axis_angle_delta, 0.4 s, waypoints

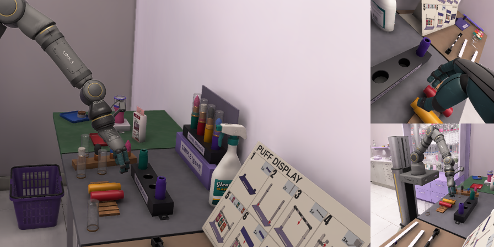R 517 -185 95, 21 15 -97, 19 -98 -11, 34, tips 12 16 105, 18 63 105, 4 62 105. Base. Camera 254 -1316 623, 35 88 -32, 94 -34 9

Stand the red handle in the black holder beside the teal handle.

position: -3.1 -3.7 -2.1; rotation: -0.26 0.93 -0.28 31.0; gripper: 3.4; thumb: 0.0 0.0 0.0; index: 0.0 0.0 0.0; middle: 0.0 0.0 0.0
base: 0.0 0.0 0.0
